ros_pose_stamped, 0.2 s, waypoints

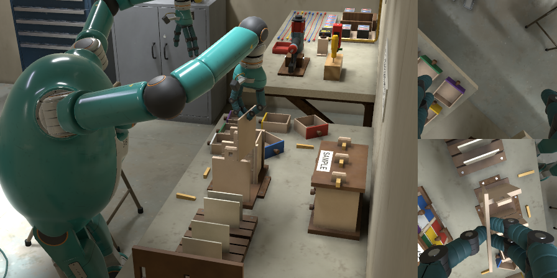R 498 -196 294, -3 12 -99, -80 59 10, 0, tips 0 -7 145, 12 8 146, -12 8 146. L 352 465 285, 1 0 -100, -41 91 0, 126, tips 0 75 145, 12 -74 147, -12 -74 147. Base. Camera 312 -1540 885, 5 90 -44, 100 -7 -2
right_pose: {position: {x: 0.4977, y: -0.1960, z: 0.2935}, orientation: {x: -0.450, y: 0.890, z: 0.063, w: 0.013}}
right_gripper: {position: 0.0000}
right_thumb: {thumb_x: 0.0000, thumb_y: -0.0067, thumb_z: 0.1446}
right_index: {index_x: 0.0115, index_y: 0.0079, index_z: 0.1458}
right_middle: {middle_x: -0.0115, middle_y: 0.0081, middle_z: 0.1458}
left_pose: {position: {x: 0.3518, y: 0.4652, z: 0.2848}, orientation: {x: -0.209, y: 0.978, z: -0.001, w: 0.003}}
left_gripper: {position: 0.1261}
left_thumb: {thumb_x: 0.0000, thumb_y: 0.0751, thumb_z: 0.1454}
left_index: {index_x: 0.0115, index_y: -0.0740, index_z: 0.1466}
left_middle: {middle_x: -0.0115, middle_y: -0.0740, middle_z: 0.1466}
base: {forward: 0.0000, left: 0.0000, turn_left: 0.000}

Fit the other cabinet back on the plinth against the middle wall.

right_pose: {position: {x: 0.5093, y: -0.1571, z: 0.2927}, orientation: {x: -0.547, y: 0.834, z: 0.067, w: 0.017}}
right_thumb: {thumb_x: 0.0000, thumb_y: 0.0196, thumb_z: 0.1278}
right_index: {index_x: 0.0115, index_y: -0.0117, index_z: 0.1350}
right_middle: {middle_x: -0.0115, middle_y: -0.0132, middle_z: 0.1352}
left_pose: {position: {x: 0.3519, y: 0.4653, z: 0.2845}, orientation: {x: -0.209, y: 0.978, z: -0.002, w: 0.002}}
base: {forward: 0.0000, left: 0.0001, turn_left: 0.000}
